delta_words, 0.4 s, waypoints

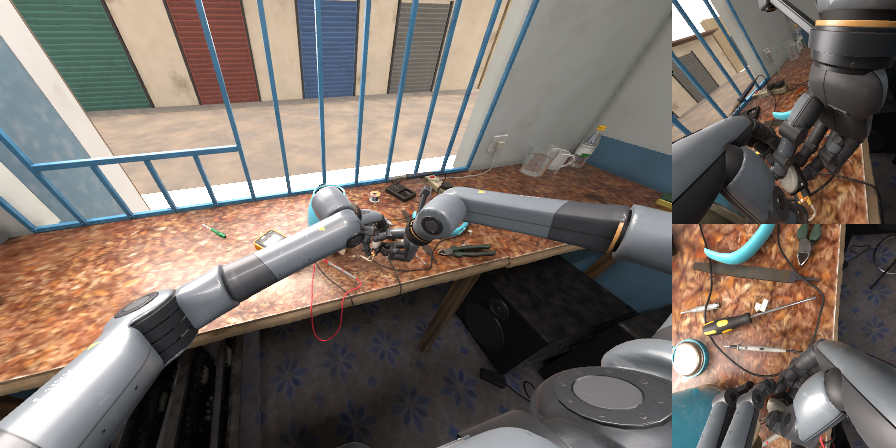R 129 461 456, -76 50 42, 56 83 3, 20, tips 18 27 123, 25 63 125, 6 64 124, -14 43 57. L 111 454 453, 23 97 -3, -60 12 -79, 58, tips 17 -9 124, 27 -84 125, 6 -84 124, -13 -40 67. Camera 573, 0 65 76, 100 0 0

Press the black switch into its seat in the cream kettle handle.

R right 0 close 15t501523492i499488496m500490496r500500500 L right 3 away 1 tipaway 1 cw 1 close 17t500491499i499509500m500509500r500500500
